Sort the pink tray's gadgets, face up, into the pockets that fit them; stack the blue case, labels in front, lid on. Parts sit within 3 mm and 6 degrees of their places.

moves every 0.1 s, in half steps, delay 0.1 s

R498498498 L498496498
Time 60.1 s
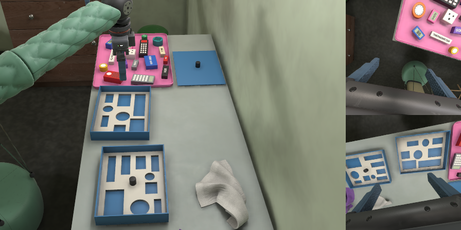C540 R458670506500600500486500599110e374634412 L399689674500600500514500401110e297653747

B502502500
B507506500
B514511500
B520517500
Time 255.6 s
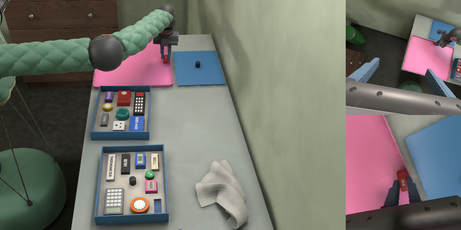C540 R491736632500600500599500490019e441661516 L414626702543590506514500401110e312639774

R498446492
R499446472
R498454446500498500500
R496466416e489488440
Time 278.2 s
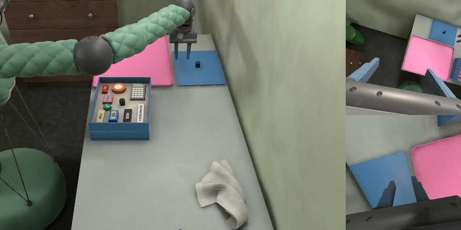C540 R510717601499600500400499495038e436651495 L414626702543590506514500401110e312639774

R565510573502498498500
R563520567500498498500
R548532552500498498500
R531540533500498498500
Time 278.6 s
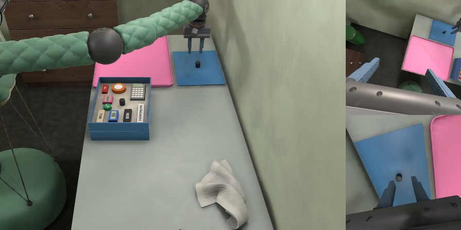C540 R524720617499600500400499493038e440656518 L414626702543590506514500401110e312639774

R517538513
R506528504
R500512500
hold
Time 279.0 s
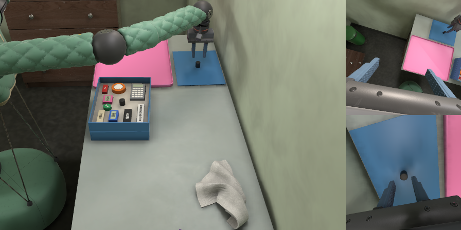C540 R528728620500600500400500492038e442662527 L414626701543590506514500401110e312639774

hold
hold
hold
hold
R498496494
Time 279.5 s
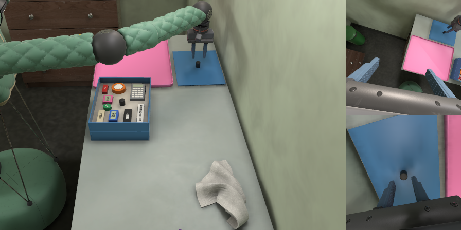C540 R528728621500600500400500492038e442662527 L413626702543590506514500401110e312639774

R498496494
hold
hold
R498514498
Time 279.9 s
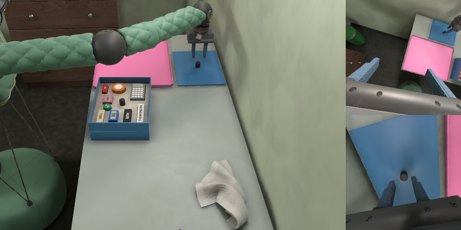C540 R528728620500600500400500492038e442662526 L414626702543590506514500401110e312639774

R498532496
R496542496
R498538496
R498530496
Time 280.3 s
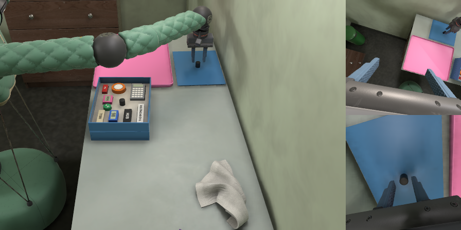C540 R528735620500600500400500492038e442665526 L414626702543590506514500401110e312639774

R498516498
R496506498
hold
hold
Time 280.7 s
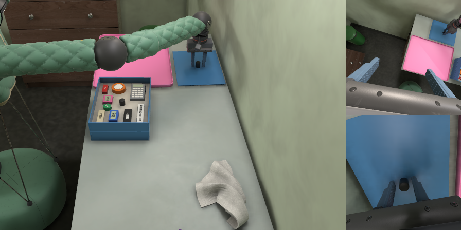C540 R528740620500600500400500492038e442668526 L414626702543590506514500401110e312639774

R498496498500500500462
hold
hold
hold
hold
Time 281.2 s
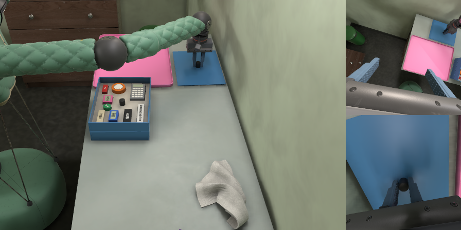C540 R528740620500600500400500492021e442668526 L414626702543590506514500401110e312639774

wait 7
R498484498
R498470498
R498456498
R498446498
